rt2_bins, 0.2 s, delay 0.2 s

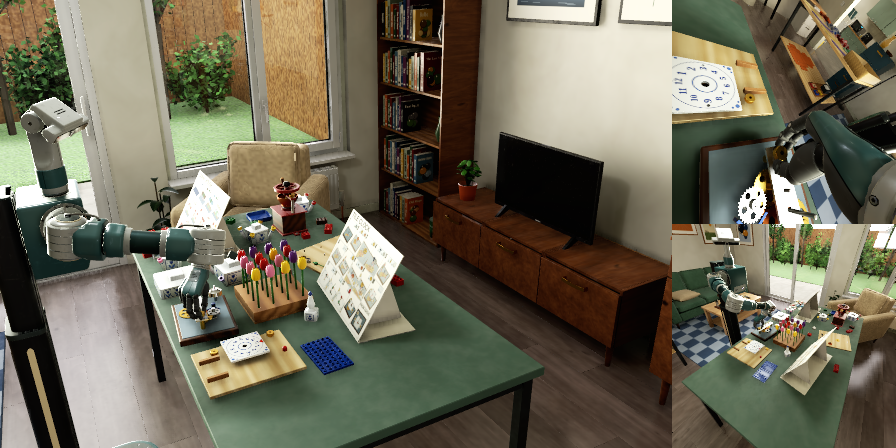R 379 -67 841, 0 1 -100, -70 -71 0, 17, tips 14 30 124, 24 62 125, 6 62 125, -10 40 66, -21 39 59. Base. Camera 90 -1713 1787, 39 84 -38, 90 -43 -4

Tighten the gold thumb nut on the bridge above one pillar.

0 128 128 128 128 128 44 254 128 128 128 128 128 128 128 128 128 128 128 126 128 128 127 128 128 128
